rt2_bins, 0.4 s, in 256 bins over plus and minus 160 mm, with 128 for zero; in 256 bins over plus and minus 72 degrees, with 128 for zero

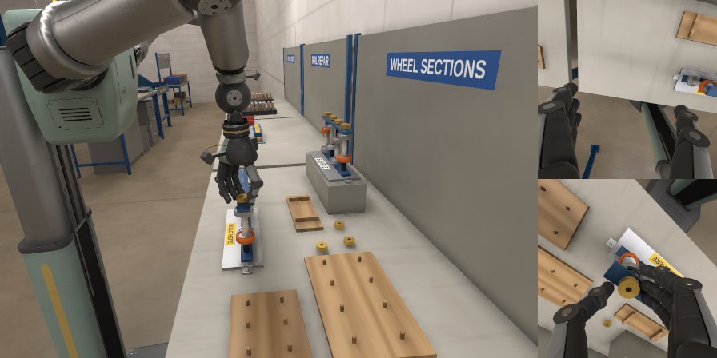R 385 -173 174, 1 -1 -100, -62 79 -1, 37, tips 0 -28 145, 23 26 147, 0 26 147, -23 26 147. L 425 330 301, 0 0 -100, 0 -100 0, 126, tips 0 76 145, 23 -74 147, 0 -74 147, -23 -74 147. Base. Camera 332 -915 488, 15 93 -35, 98 -17 -5

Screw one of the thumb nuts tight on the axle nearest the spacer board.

0 129 129 128 127 129 215 182 128 128 128 128 128 128 128 128 128 128 128 128 128 128 128 128 128 128 0 128 128 128 128 128 128 128 128 128 128 128 128 128 128 128
